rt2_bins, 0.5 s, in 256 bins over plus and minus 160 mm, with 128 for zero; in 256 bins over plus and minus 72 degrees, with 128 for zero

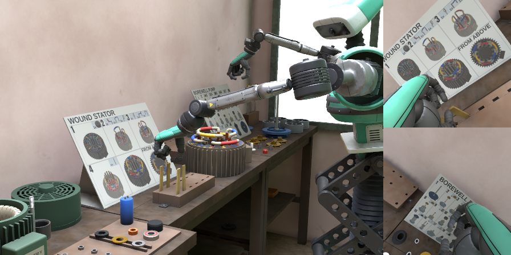R 501 -473 1064, -12 3 -99, 96 -26 -12, 12, tips 18 28 107, 17 67 107, 7 43 74, -10 40 65, -22 39 59. L 632 324 869, 11 -2 -99, -96 27 -11, 8, tips 17 -31 106, 18 -63 108, 6 -44 74, -10 -40 66, -21 -39 59. Base. Camera 260 1711 1250, 21 -96 -18, -98 -21 1

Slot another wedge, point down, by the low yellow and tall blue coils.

0 128 128 128 128 128 128 223 128 128 128 128 128 128 128 128 128 128 128 128 128 128 128 129 128 117 128 128 128 255 128 124 128 129 135 128 128 128 128 128 128 128 128 128 128 128 128 128
